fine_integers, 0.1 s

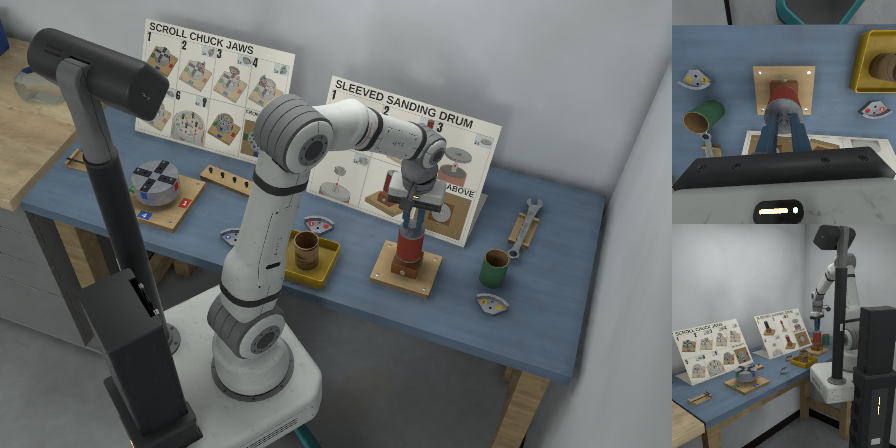R 491 55 1029, 0 0 -100, -65 76 0, 16. Base. Camera -233 -716 2203, 37 55 -75, 84 -55 1
49066,5459,102903,-10920,29439,-23,1628,0,0,0

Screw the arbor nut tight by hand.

49075,5467,102891,-10072,29753,-23,27,-19,1,2
